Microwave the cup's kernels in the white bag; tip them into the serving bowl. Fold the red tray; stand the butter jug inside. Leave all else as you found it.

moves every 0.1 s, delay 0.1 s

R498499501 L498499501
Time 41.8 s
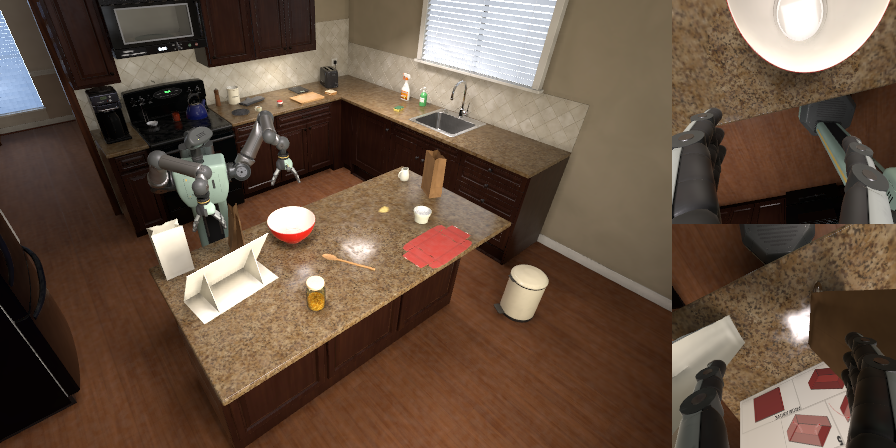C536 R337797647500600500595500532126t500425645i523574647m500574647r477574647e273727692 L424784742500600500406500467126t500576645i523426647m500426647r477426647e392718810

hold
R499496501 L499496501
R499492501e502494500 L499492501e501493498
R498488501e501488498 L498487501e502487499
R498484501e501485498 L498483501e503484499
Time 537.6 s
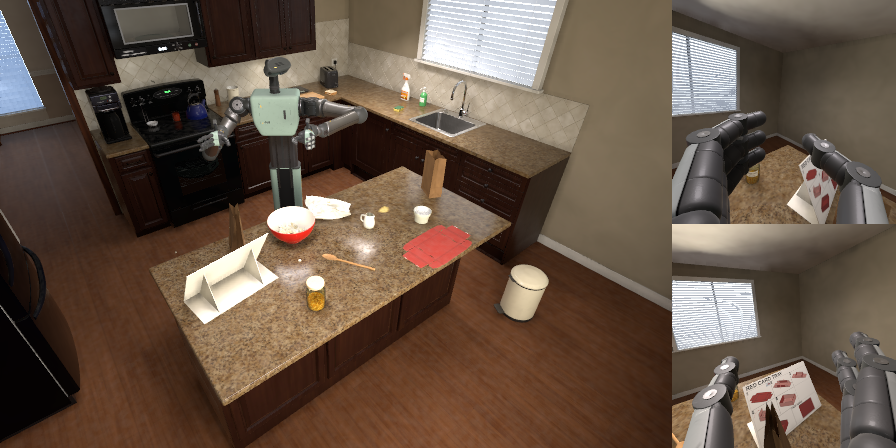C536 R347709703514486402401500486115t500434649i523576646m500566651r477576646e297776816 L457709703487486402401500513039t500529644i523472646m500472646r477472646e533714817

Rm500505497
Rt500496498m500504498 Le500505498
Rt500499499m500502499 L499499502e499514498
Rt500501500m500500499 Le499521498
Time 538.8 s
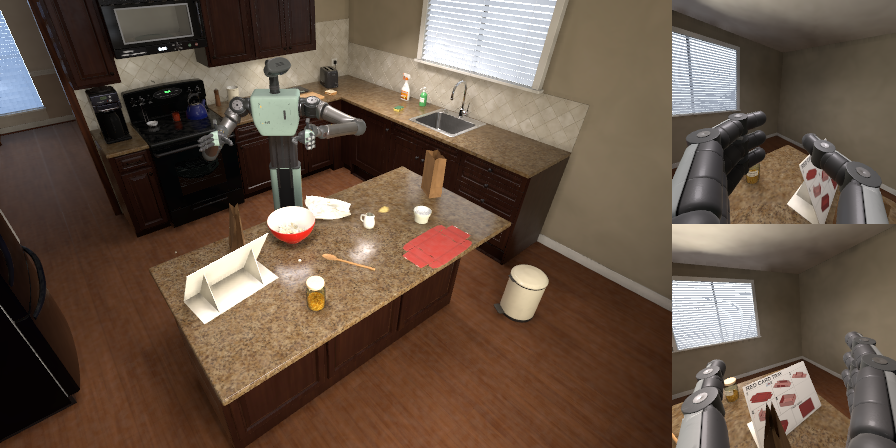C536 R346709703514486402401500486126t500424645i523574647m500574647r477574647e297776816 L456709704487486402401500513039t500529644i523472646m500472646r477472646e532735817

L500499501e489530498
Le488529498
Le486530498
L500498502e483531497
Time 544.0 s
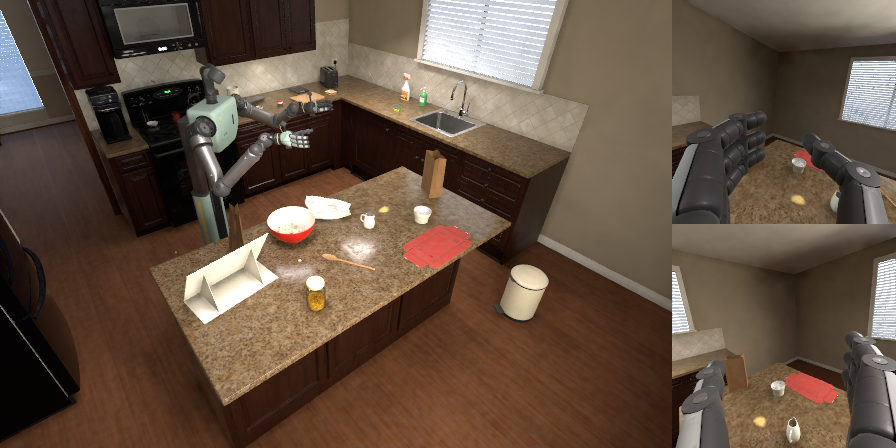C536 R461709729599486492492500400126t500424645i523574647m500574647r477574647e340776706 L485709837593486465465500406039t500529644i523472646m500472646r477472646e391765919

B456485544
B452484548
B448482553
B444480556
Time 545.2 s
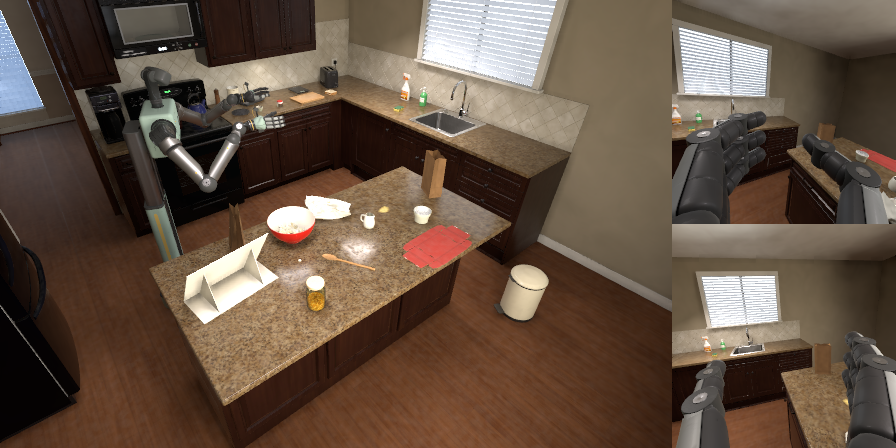C536 R410709799589486543543500410126t500424645i523574647m500574647r477574647e319776717 L377709904598486516517500401039t500529644i523472646m500472646r477472646e258765927

B432475569
B433475567
B434476566
B436477565
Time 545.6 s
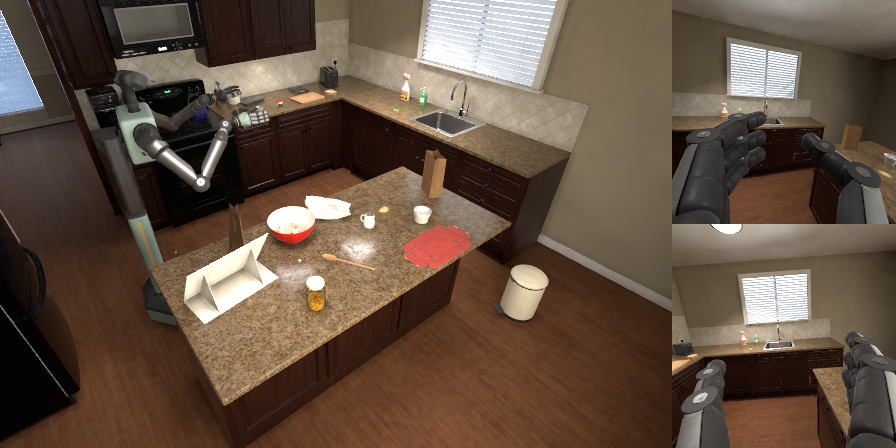C536 R382709817578486561561500421126t500424645i523574647m500574647r477574647e309776718 L327709912592486536537500407039t500529644i523472646m500472646r477472646e206765910

B437477563
B440478560
B444480556
B448482553
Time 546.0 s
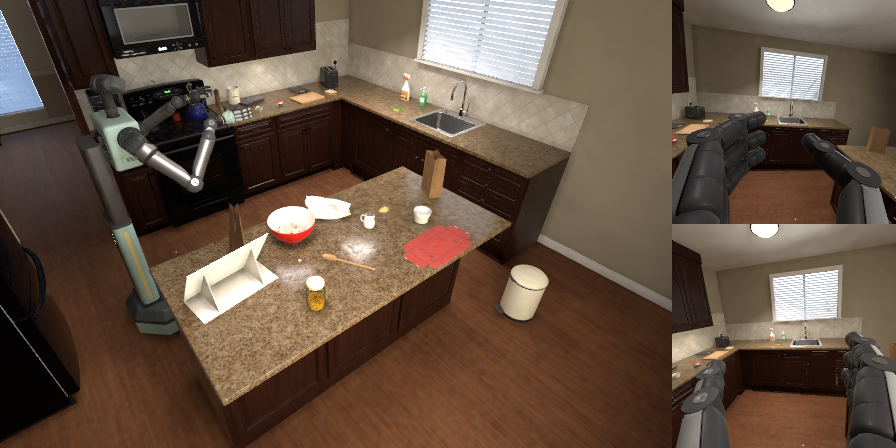C536 R353708827565486574575500434126t500424645i523574647m500574647r477574647e300776717 L281708911584486553554500416039t500529644i523472646m500472646r477472646e161765886

B451483550
B455485545
B459486541
B464488536
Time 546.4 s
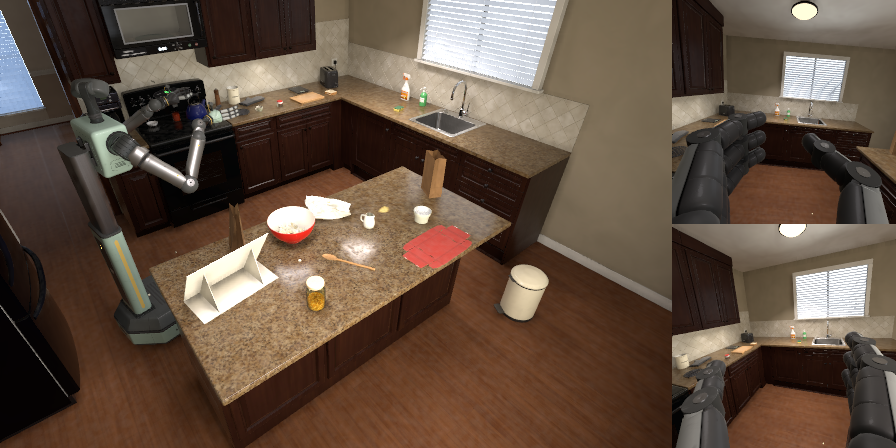C536 R330709833554486583584500446126t500424645i523574647m500574647r477574647e293776715 L247709905575486565566500424039t500529644i523472646m500472646r477472646e131765861

B469490531
B474492525
B480493520
B485495515
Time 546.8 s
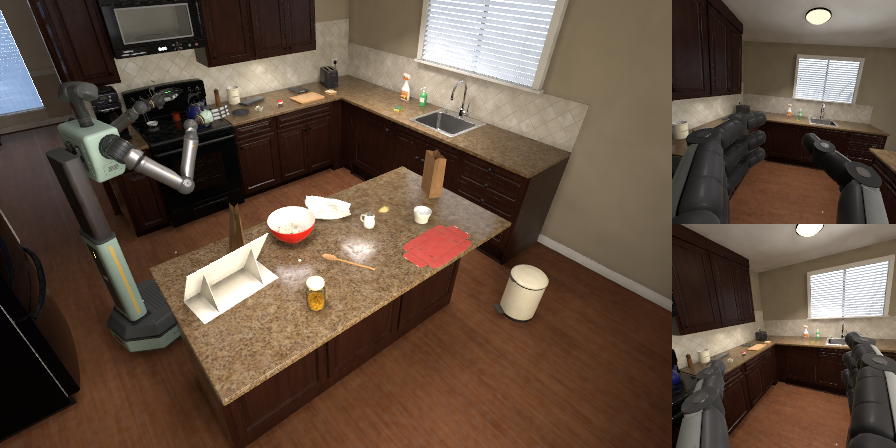C536 R315709833546486588588500453126t500424645i523574647m500574647r477574647e289776714 L226709898569486571572500431039t500529644i523472646m500472646r477472646e113765843

B491497509
hold
hold
hold
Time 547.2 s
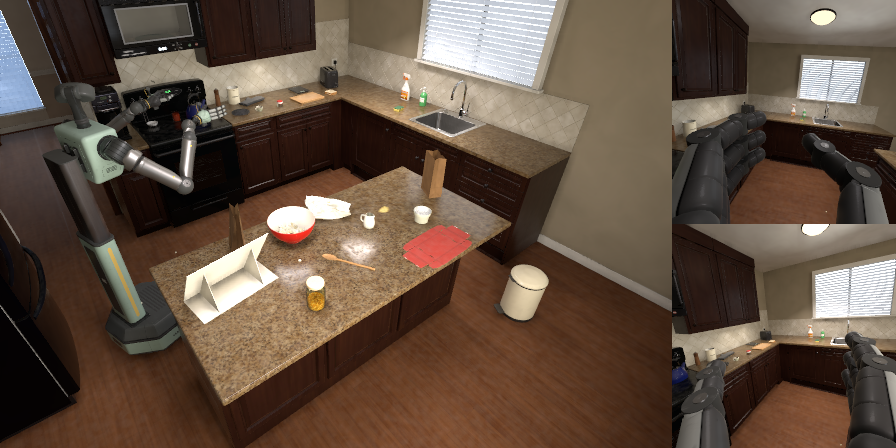C536 R312709833544486589590500455126t500424645i523574647m500574647r477574647e288776713 L221709896567486573574500432039t500529644i523472646m500472646r477472646e108765836

hold
hold
hold
Re505495498
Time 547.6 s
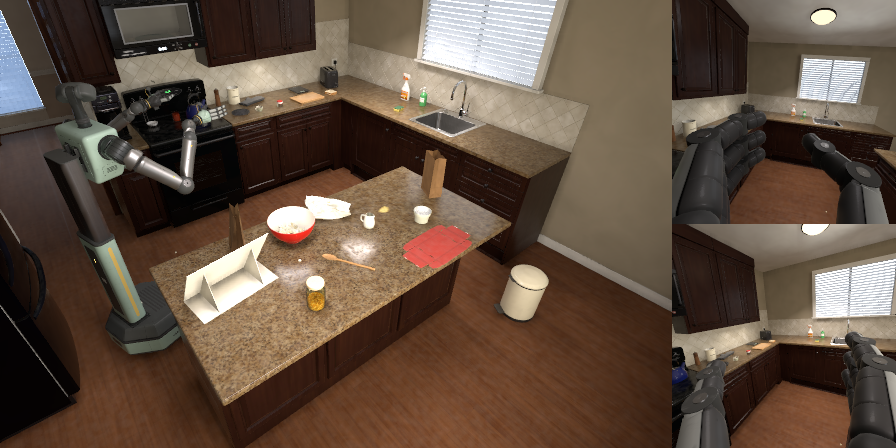C536 R312709834544486589590500455126t500424645i523574647m500574647r477574647e288776713 L221709896567486573574500432039t500529644i523472646m500472646r477472646e108765837

Re514485491
Re520478487
Re521475486
Re519474487
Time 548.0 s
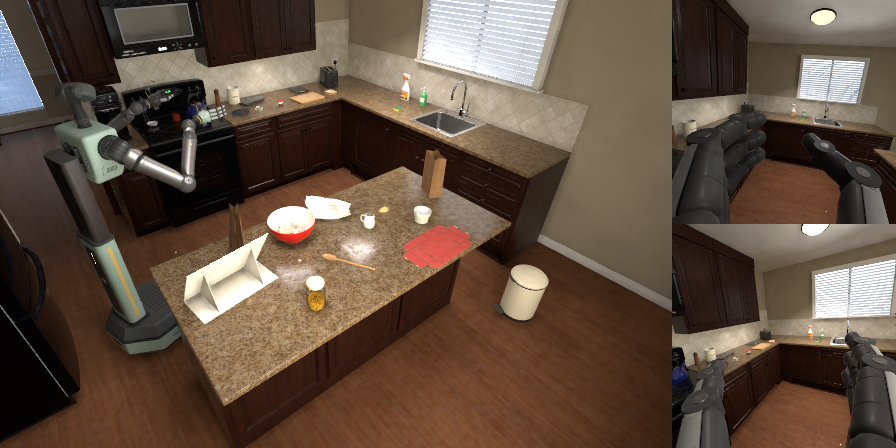C536 R312709834544486589589500455126t500424645i523574647m500574647r477574647e293770709 L221709896567486573574500432039t500529644i523472646m500472646r477472646e108765837

Re516476489
R499499498
hold
hold
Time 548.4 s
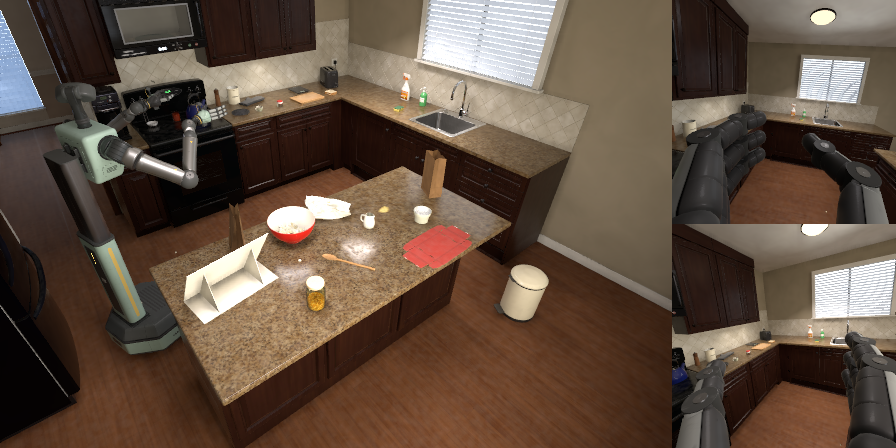C536 R312709833544486589590500455126t500424645i523574647m500574647r477574647e299761704 L221709896567486573574500432039t500529644i523472646m500472646r477472646e108766837

hold
hold
Re501497501
Re505490498
R499498499e509483495
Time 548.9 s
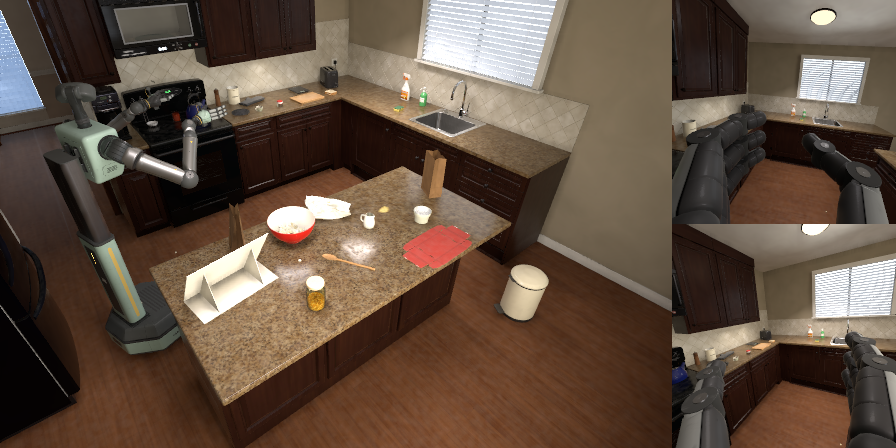C536 R312709834544486589590500456126t500424645i523574647m500574647r477574647e300761703 L221709896567486573574500432039t500529644i523472646m500472646r477472646e108765837

Re511479494
Re509480495
hold
R499499498
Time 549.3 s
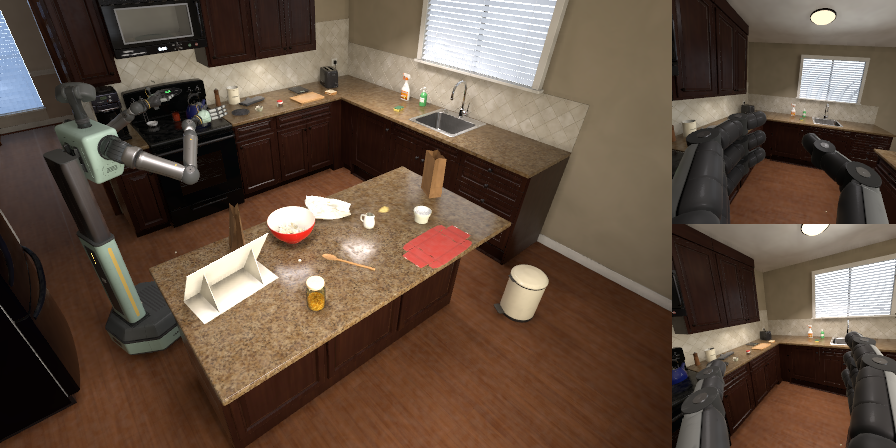C536 R312709834544486589590500455126t500424645i523574647m500574647r477574647e304753700 L221709896567486573574500432039t500529644i523472646m500472646r477472646e108765836

hold
R499499499
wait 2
B498498500
B492493500
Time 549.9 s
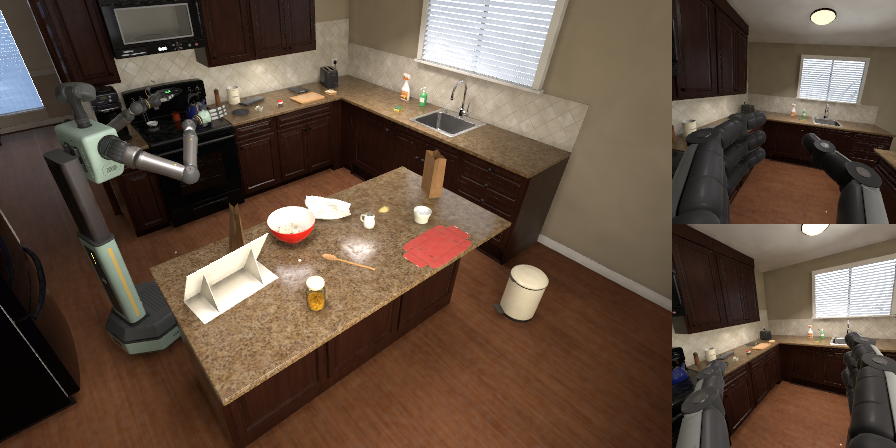C536 R312709834544486589590500456126t500424645i523574647m500574647r477574647e304752700 L221709896567486573574500432039t500529644i523472646m500472646r477472646e108765836

B485486500
B479480500
B473475500
B467470500
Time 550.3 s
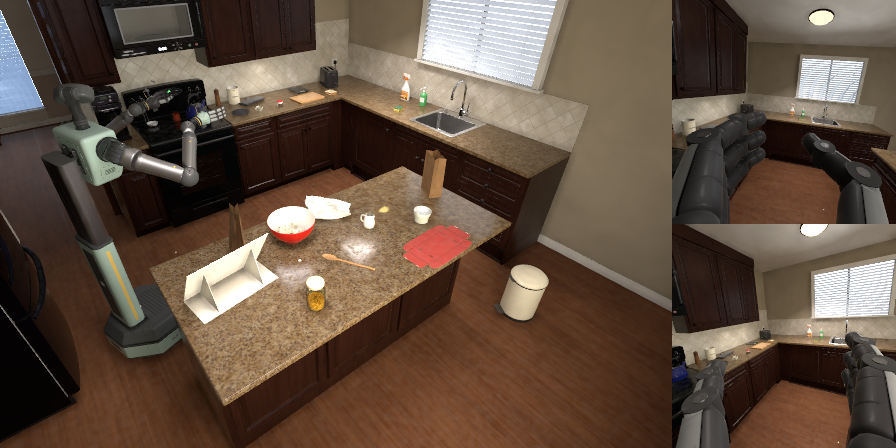C536 R313709825544486589590500456126t500424645i523574647m500574647r477574647e305752692 L222709887567486573574500432039t500529644i523472646m500472646r477472646e109765829

B462465500
B458462500
B455459501
B452456501
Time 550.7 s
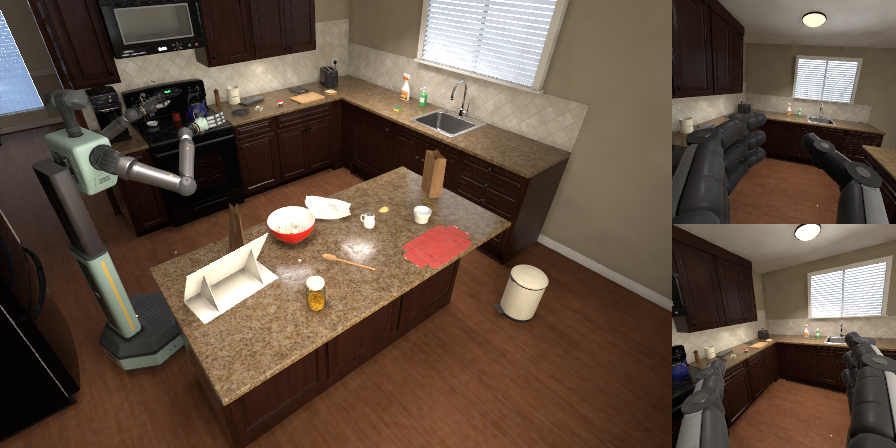C536 R316709801544486589590500456126t500424645i523574647m500574647r477574647e308752670 L226709863567486573574500432039t500529644i523472646m500472646r477472646e112765807

B451454500
B450453499
B449453500
B450454500
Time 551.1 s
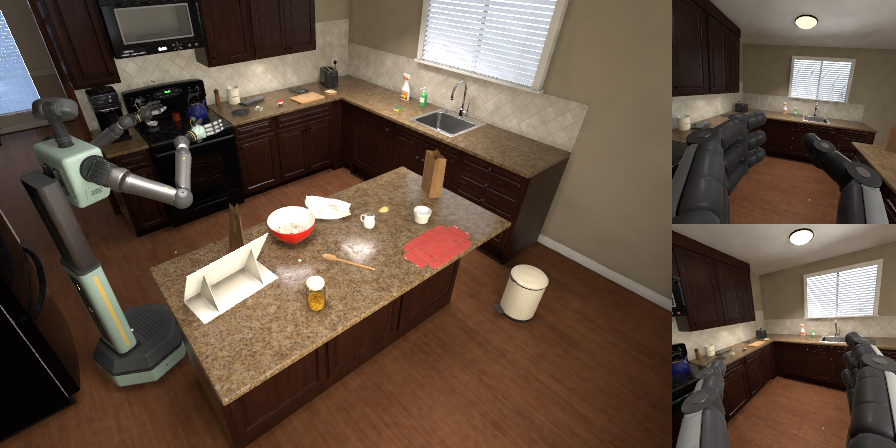C536 R321709771544486589590500456126t500424645i523574647m500574647r477574647e312752641 L230709834567486573574500432039t500529644i523472646m500472646r477472646e116765778

B452456500
B454457500
B458461501
B462466500
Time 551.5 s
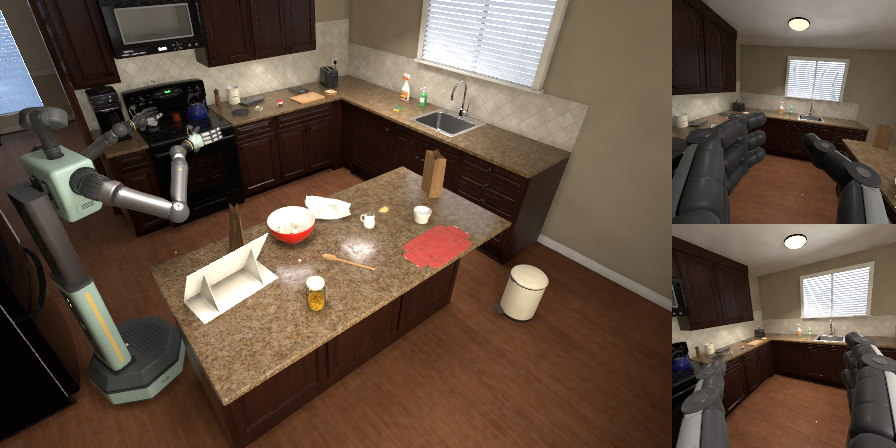C536 R325709743544486589590500456126t500424645i523574647m500574647r477574647e317752613 L234708805567486573574500432039t500529644i523472646m500472646r477472646e121765749

B467470500
B473475500
B478480500
B484485500
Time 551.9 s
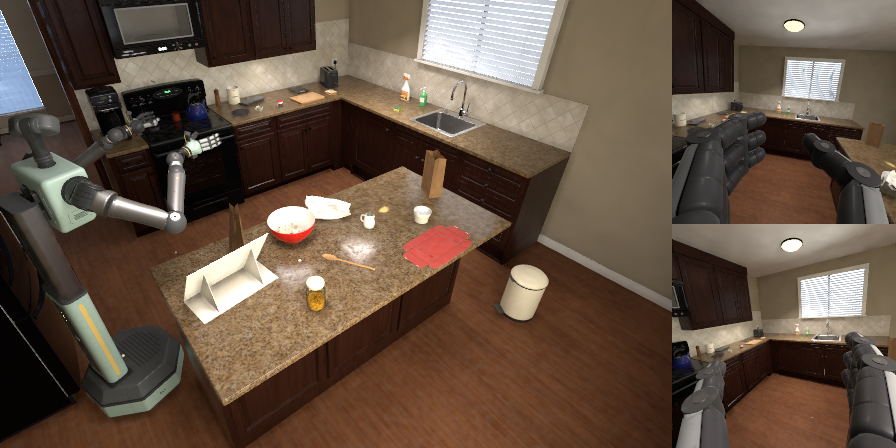C536 R328709725544486589590500456126t500424645i523574647m500574647r477574647e320752594 L237708787567486573574501432039t500529644i523472646m500472646r477472646e124765729

B491492500
B496496500
B495495500
B490489500
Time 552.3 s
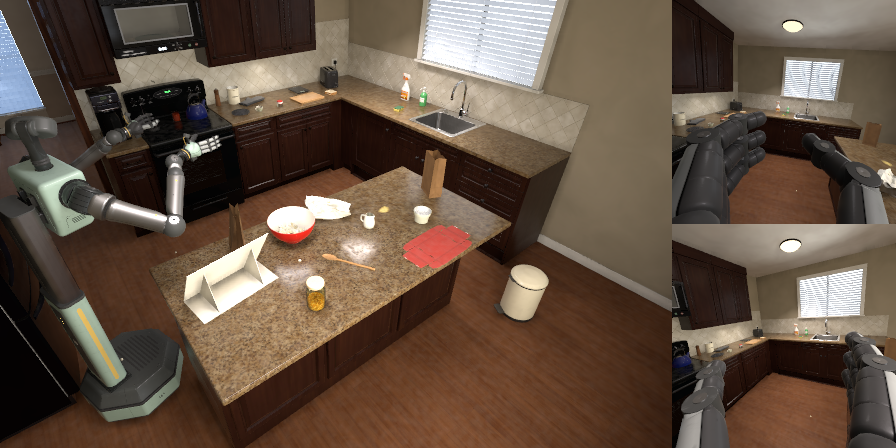C536 R329709720544486589590500456126t500424645i523574647m500574647r477574647e320752587 L238709782567486573574500432039t500529644i523472646m500472646r477472646e125765723

B482482500
B475475500
B469468500
B464463500
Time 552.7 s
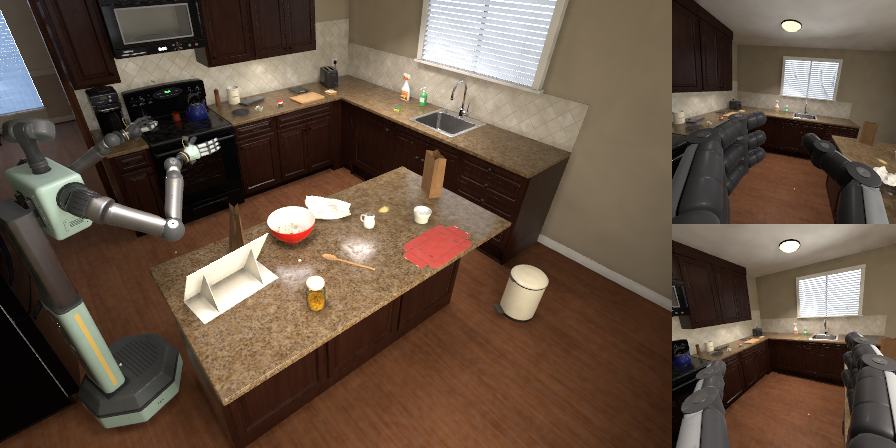C536 R330709709544486589590500456126t500424645i523574647m500574647r477574647e323752576 L240709771567486573574500432039t500529644i523472646m500472646r477472646e126765713

B460459500
B457456499
B455454499
B453452500
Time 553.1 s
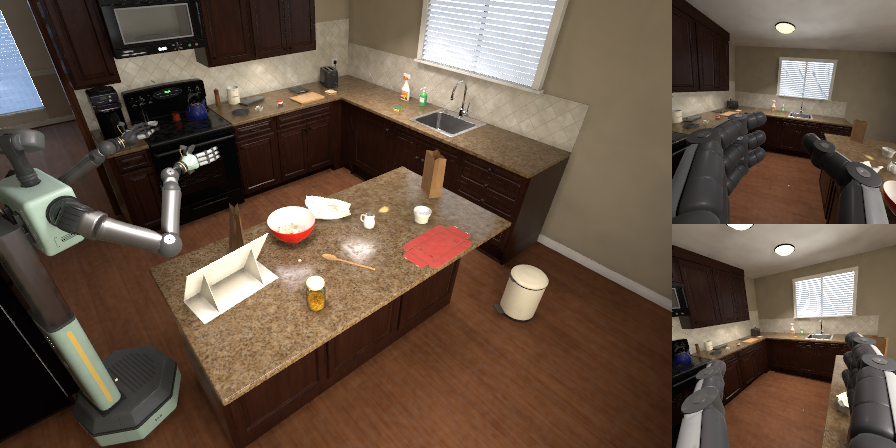C536 R336709683544486589590500456126t500424645i523574647m500574647r477574647e327752552 L245709745567486573574500432039t500529644i523472646m500472646r477472646e131765689

B453452500
B452452500
B454454499
B456455499
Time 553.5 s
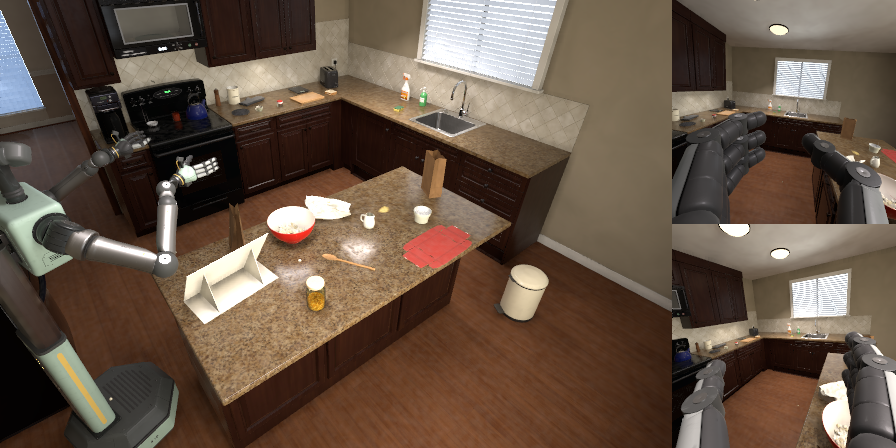C536 R342709653544486589590500456126t500424645i523574647m500574647r477574647e333752523 L251708715567486573574500432039t500529644i523472646m500472646r477472646e137765660

B460458500
B464463500
B468468500
B474474500
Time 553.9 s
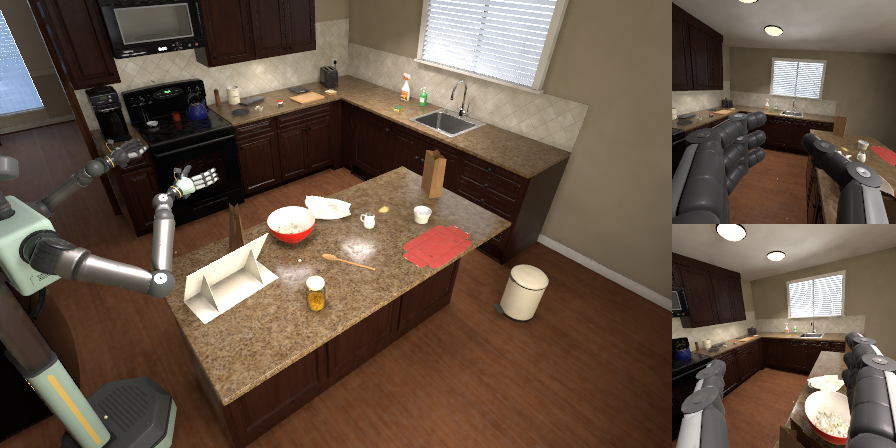C536 R348709629544486589590500456126t500424645i523574647m500574647r477574647e338752498 L257708691567486573574501432039t500529644i523472646m500472646r477472646e143765635

B481480500
B487487500
B494494500
B497495501
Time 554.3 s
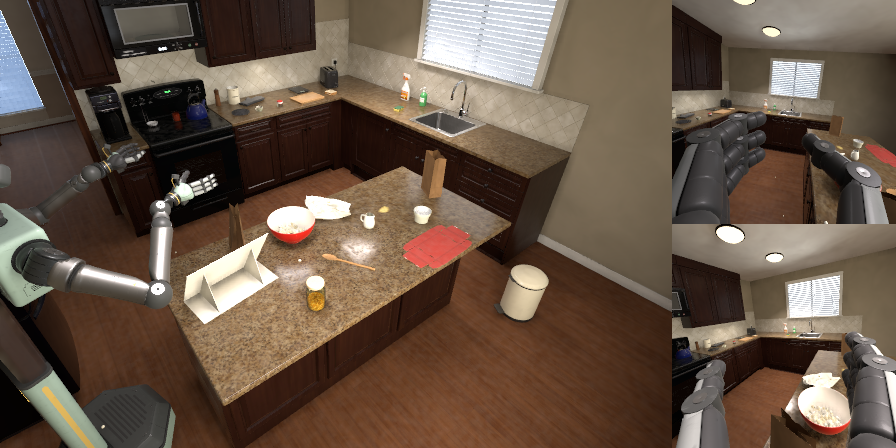C536 R349709618544486589590500456126t500424645i523574647m500574647r477574647e341752486 L259708680567486573574501432039t500529644i523472646m500472646r477472646e145765622

B495489503
B490480507
B485470510
B480460513
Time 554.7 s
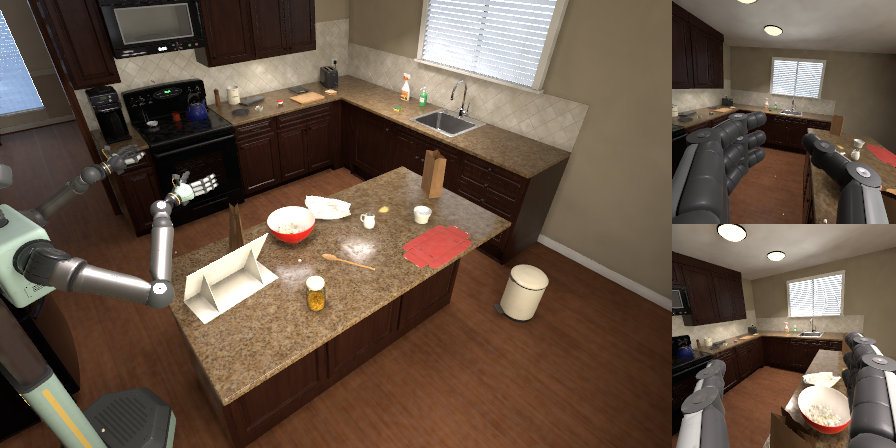C536 R350709617543486589590500457126t500424645i523574647m500574647r477574647e343752482 L258710678566487574575500433039t500529644i523472646m500472646r477472646e146765617

B477452515
B474447517
B473444519
B472442520
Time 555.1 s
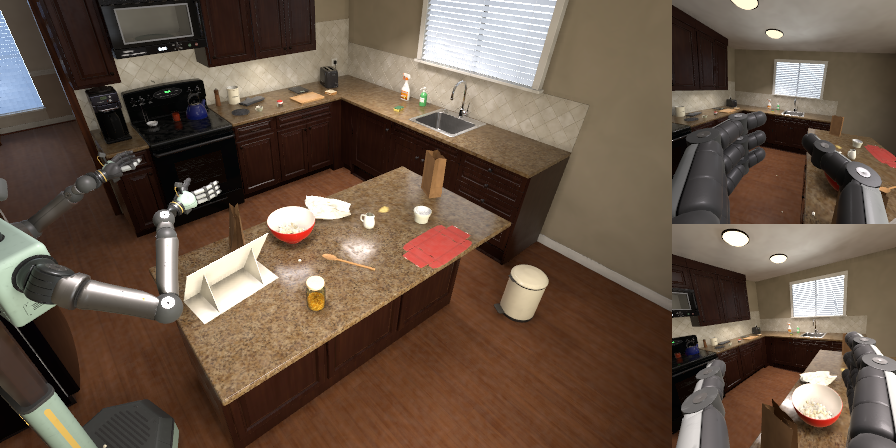C536 R357709601539486591592500461126t500424645i523574647m500574647r477574647e355752469 L263708657563486577578500437039t500529644i523472646m500472646r477472646e153765595

B472441519
B472442519
B474446518
B476450516
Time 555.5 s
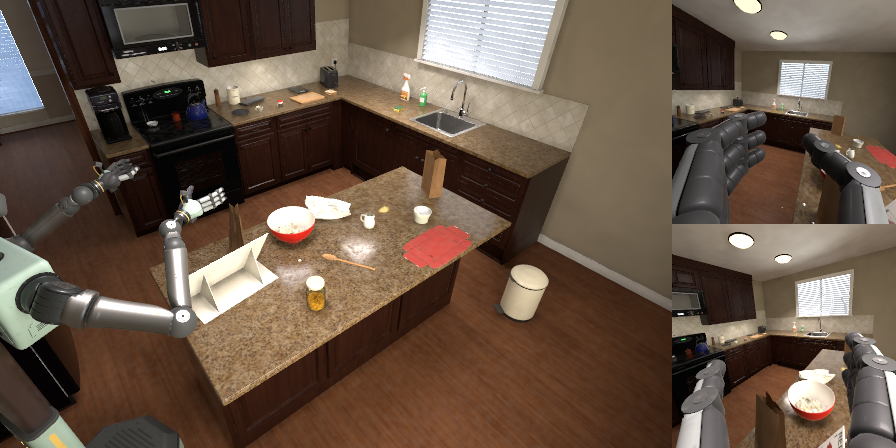C536 R365709586533486593594500467126t500424645i523574647m500574647r477574647e371752454 L268709637558486580581500442039t500529644i523472646m500472646r477472646e161765567

B479456514
B483465512
B486473510
B491483506
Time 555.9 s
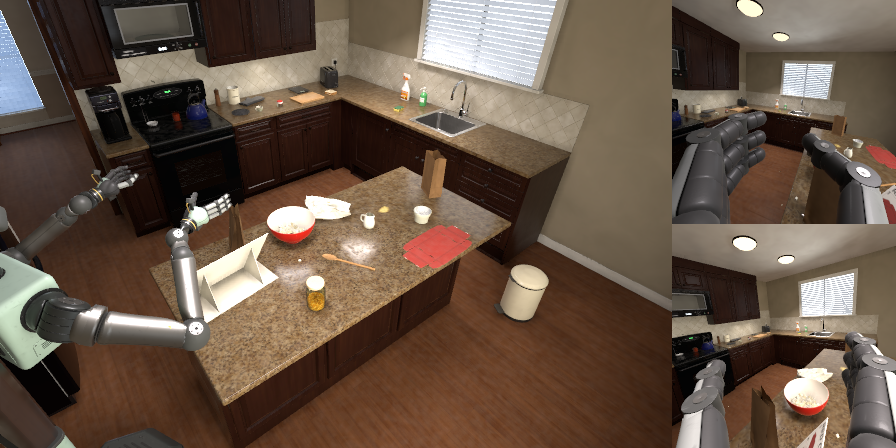C536 R373709575529486595596500471126t500424645i523574647m500574647r477574647e384752443 L273708621554486583584501445039t500529644i523472646m500472646r477472646e170765547

B496492503
B497496503
B494493508
B488487516
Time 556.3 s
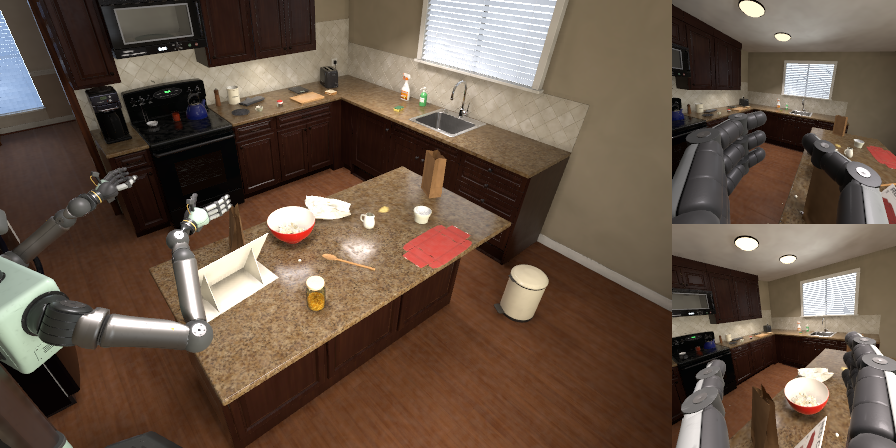C536 R373709573528486595596500472126t500424645i523574647m500574647r477574647e388752441 L273709619553486583584500446039t500529644i523472646m500472646r477472646e171765541

B482480523
B477474529
B473469535
B469464540
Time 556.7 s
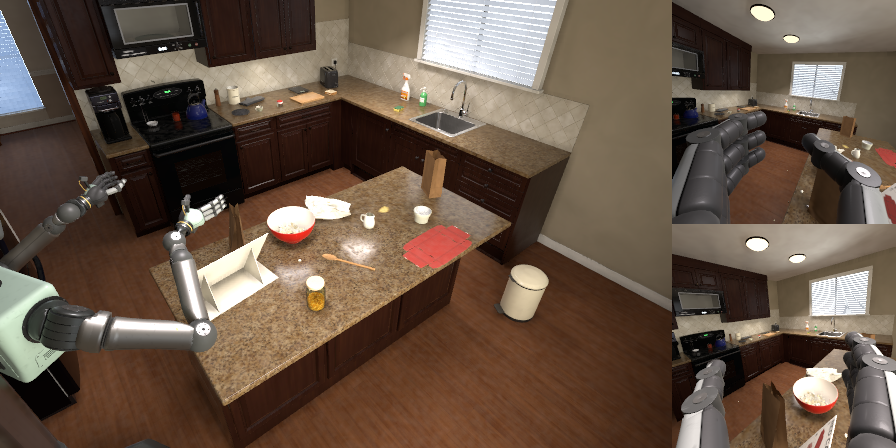C536 R366709571520486597598500479126t500424645i523574647m500574647r477574647e392752439 L263709609547486587588500453039t500529644i523472646m500472646r477472646e169765526

B466460546
B463456550
B460452554
B458450557
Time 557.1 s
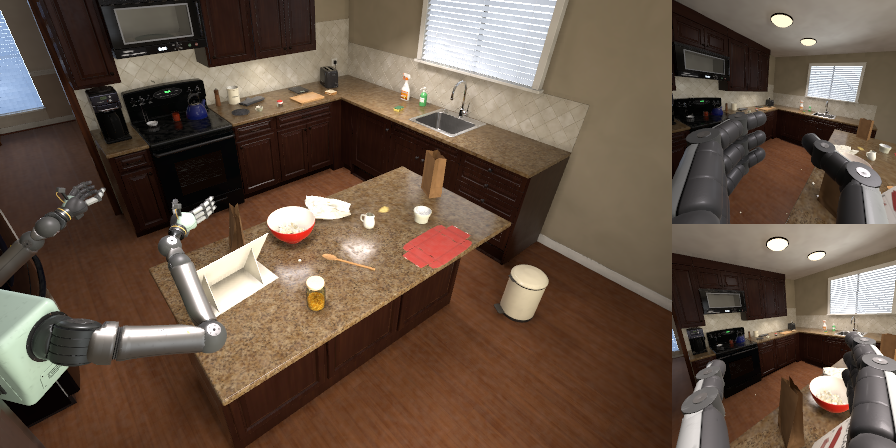C536 R356709566506486599600500493126t500424645i523574647m500574647r477574647e400752439 L249709589534486593594500466039t500529644i523472646m500472646r477472646e167765494

B457448559
B455446560
B454445562
B455445562
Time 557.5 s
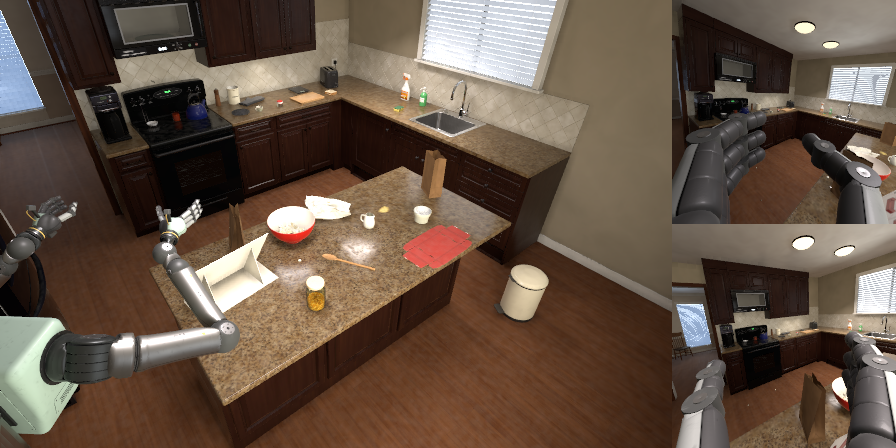C536 R345709556488486598599500512126t500424645i523574647m500574647r477574647e410752440 L235709559517486598599500483039t500529644i523472646m500472646r477472646e172765453

B457447560
B458449558
B459451556
B461454552
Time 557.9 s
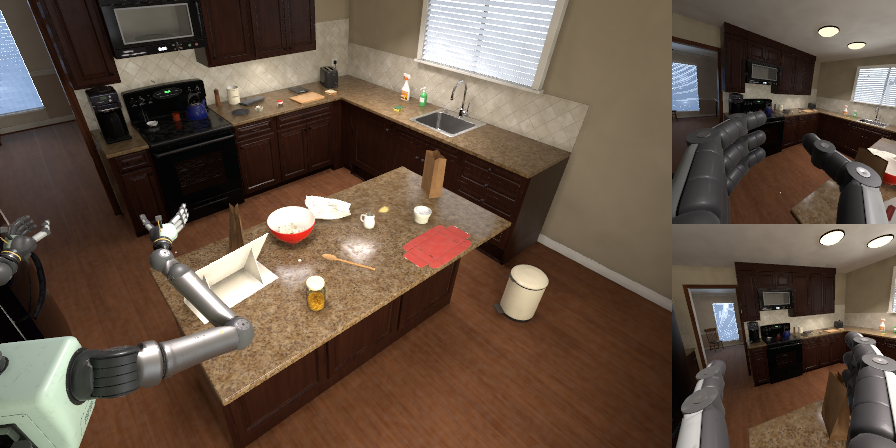C536 R336709545471486595596500530126t500424645i523574647m500574647r477574647e420752443 L227709528498486599600500502039t500529644i523472646m500472646r477472646e184765411

B463456549
B467461544
B471466539
B475471534
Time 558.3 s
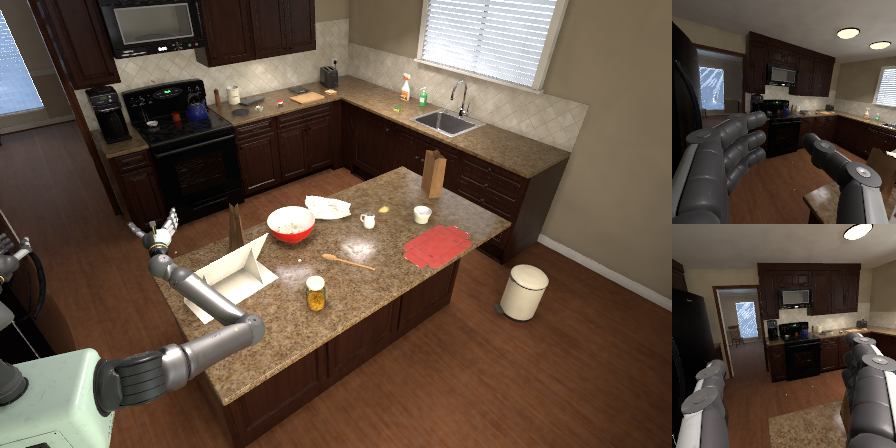C536 R330709536459486590591500542126t500424645i523574647m500574647r477574647e429752446 L225708505486486598599500514039t500529644i523472646m500472646r477472646e199765380

B479477527
B484482520
B489488514
B495494507
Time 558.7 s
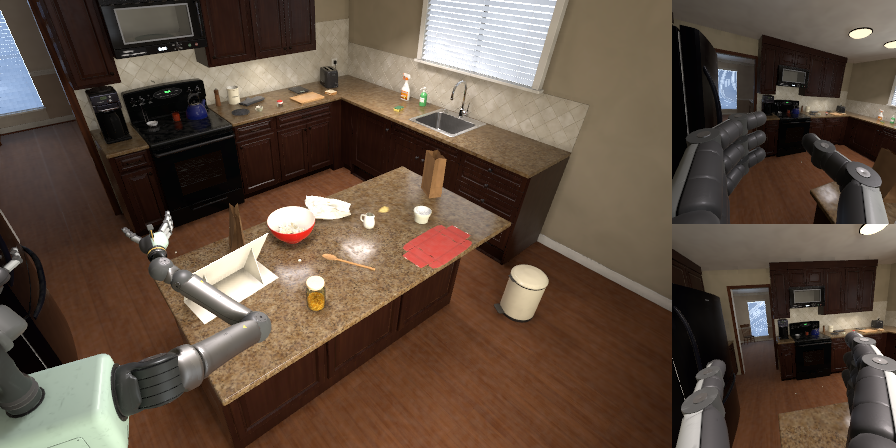C536 R327709531451486586587500549126t500424645i523574647m500574647r477574647e433752449 L225709490477486596597500523039t500529644i523472646m500472646r477472646e210765363

B498496503
B497492503
B494485506
B490476509
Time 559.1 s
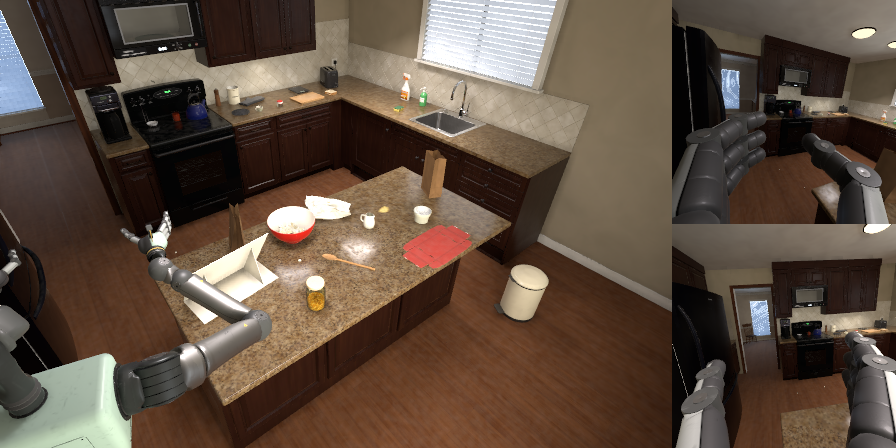C536 R326709530449486585586500551126t500424645i523574647m500574647r477574647e435752450 L225709488475486596597500525039t500529644i523472646m500472646r477472646e214765360

B487468512
B484461514
B482454517
B480448520
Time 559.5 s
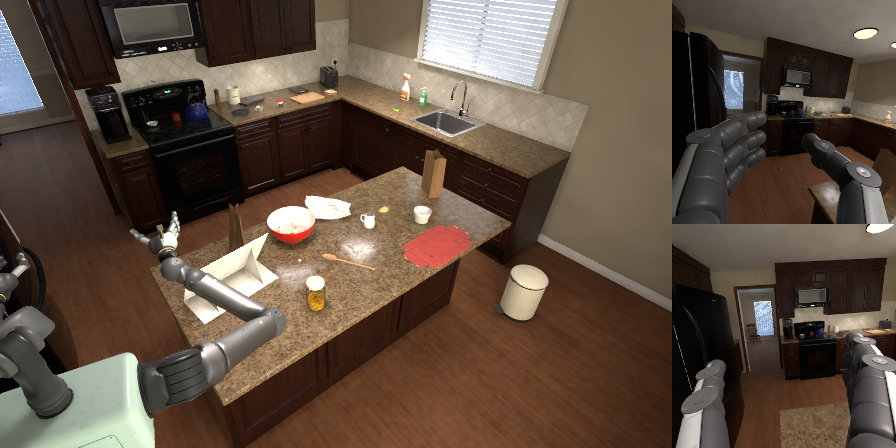C536 R337709529446486583584500554126t500424645i523574647m500574647r477574647e446752453 L237708483472486595596500528039t500529644i523472646m500472646r477472646e227765356

B479444522
B477441522
R502499499 B476438523
B476436524
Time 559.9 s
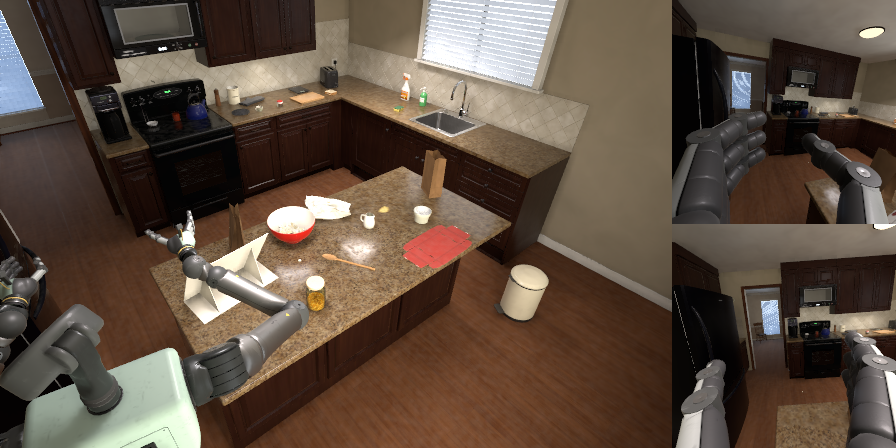C536 R350709529441486579580500560126t500424645i523574647m500574647r477574647e464752460 L254709477466486593594500535039t500529644i523472646m500472646r477472646e252765349

B476435525
B475435525
B475435525
B476438524
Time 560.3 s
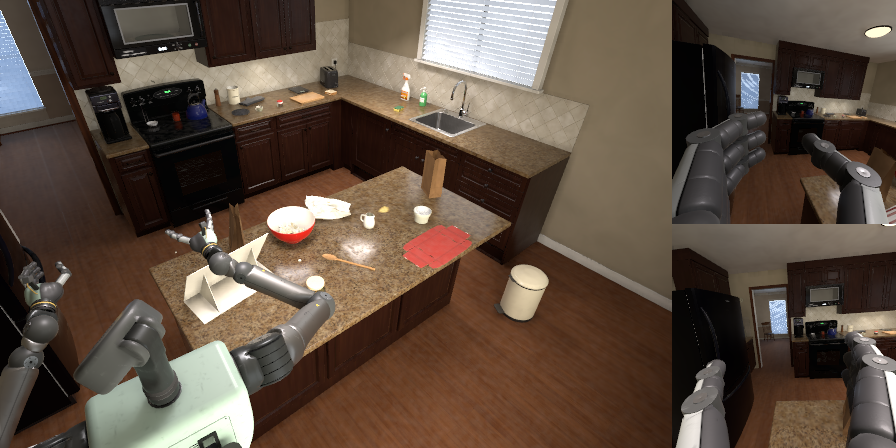C536 R367709531435486575575500566126t500424645i523574647m500574647r477574647e485752470 L275709471459486590591500542039t500529644i523472646m500472646r477472646e282765344

B478443522
B479446520
B481451518
B484458516
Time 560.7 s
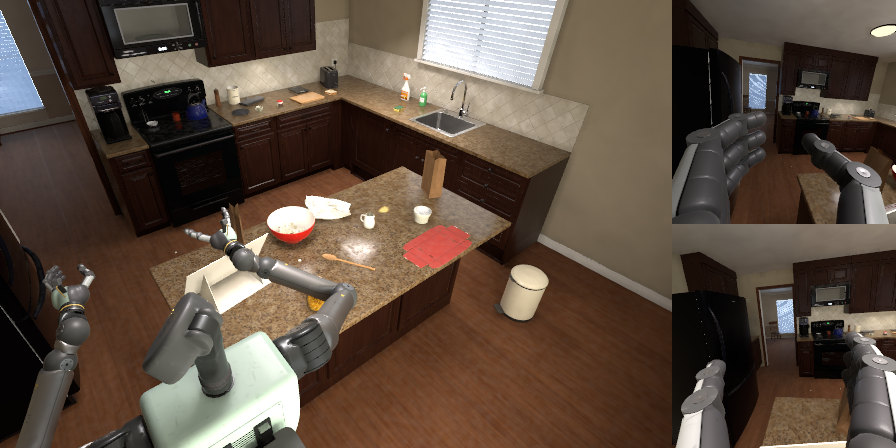C536 R382709533430486570571500570126t500424645i523574647m500574647r477574647e504752481 L294709467453486587588500548039t500529644i523472646m500472646r477472646e310765341

B487465514
B489472511
B491479508
B494487505
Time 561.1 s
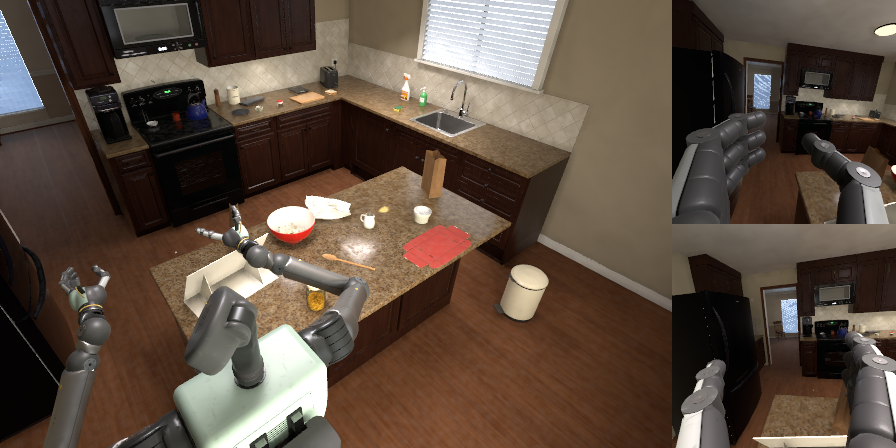C536 R390709535428486567568500573126t500424645i523574647m500574647r477574647e514752488 L304709466449486585586501551039t500529644i523472646m500472646r477472646e327765340

B498494502
B500497500
B501496500
B500492500
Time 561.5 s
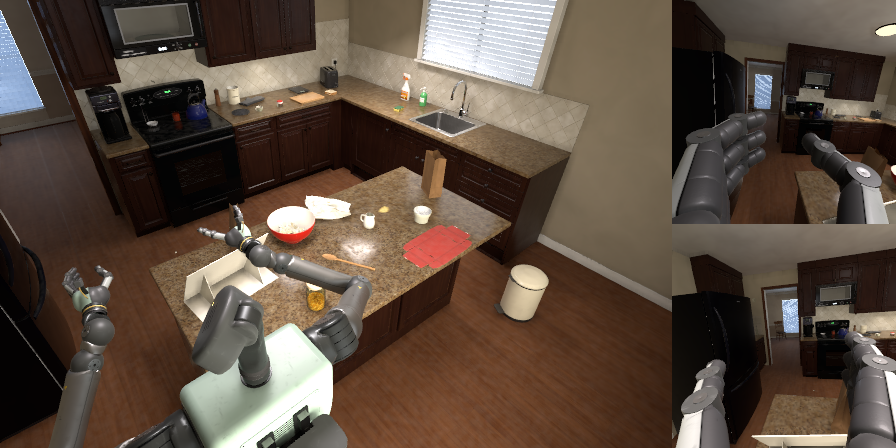C536 R391709535427486567568500574126t500424645i523574647m500574647r477574647e517752490 L306709465449486585586500552039t500529644i523472646m500472646r477472646e331765340

B500488500
B500483500
B501480500
B501477500
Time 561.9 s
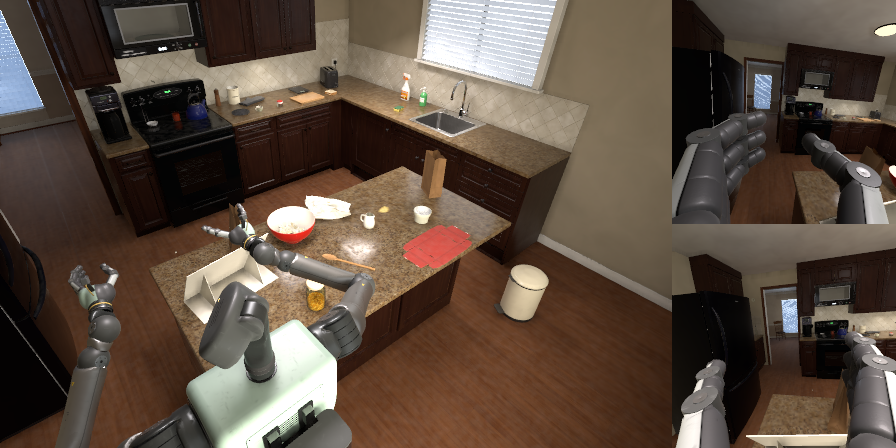C536 R396709539427486567568500574126t500424645i523574647m500574647r477574647e521752493 L310709469449486585586500552039t500529644i523472646m500472646r477472646e335765343

B501474500
B501471500
B501468500
B501464500
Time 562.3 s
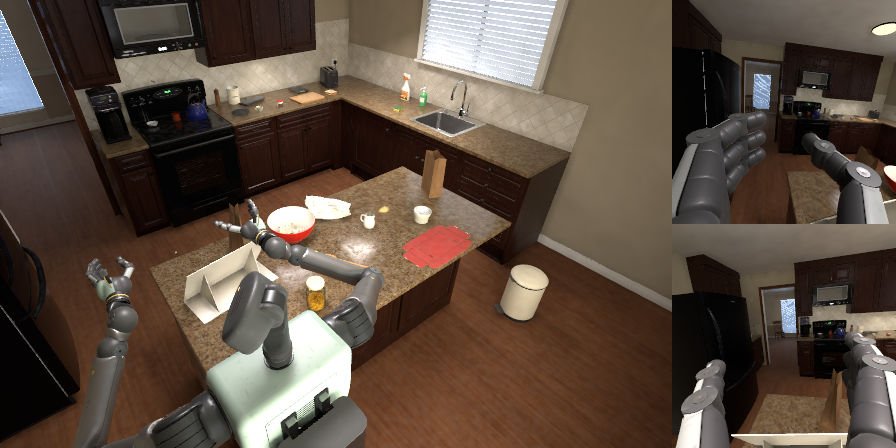C536 R404709547427486567568500574126t500424645i523574647m500574647r477574647e530752501 L319709477449486585586500552039t500529644i523472646m500472646r477472646e344765351

B501461499
B501458499
B501456500
B502453500
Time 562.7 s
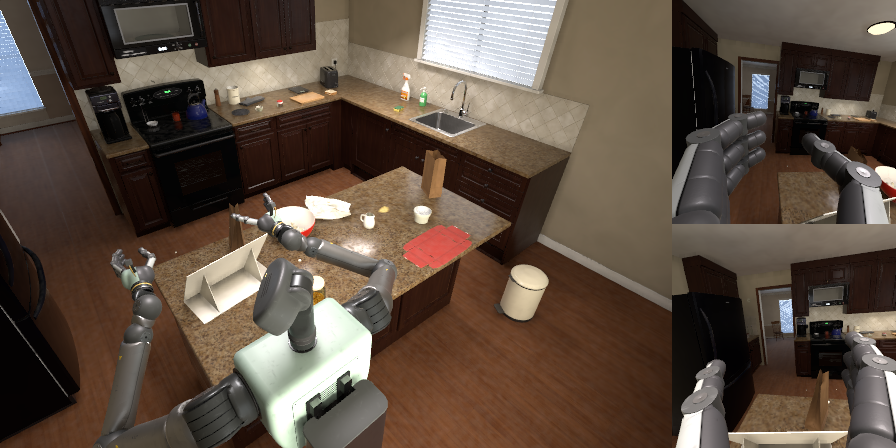C536 R418709558427486567568500573126t500424645i523574647m500574647r477574647e543752511 L333709489449486585586500552039t500529644i523472646m500472646r477472646e356765362

B502450500
B501447500
B501445500
B502442500
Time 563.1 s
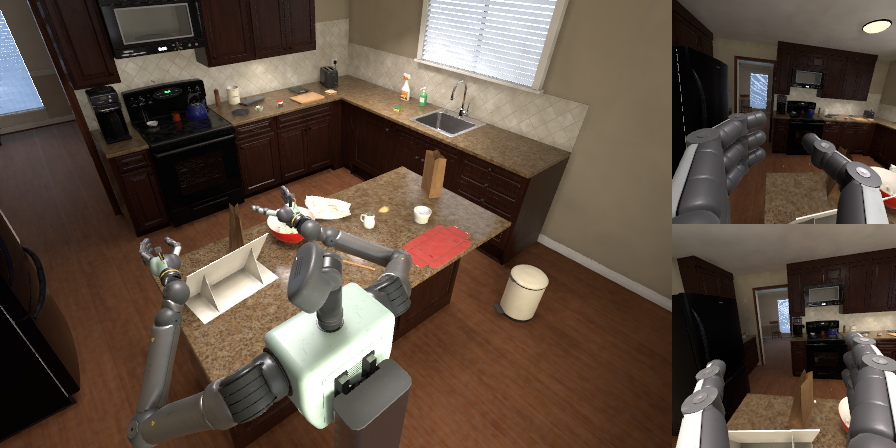C536 R432709571427486567568500574126t500424645i523574647m500574647r477574647e559752526 L347709502449486585586500552039t500529644i523472646m500472646r477472646e373765376

B502441500
B502440499
B502436499
B502435500
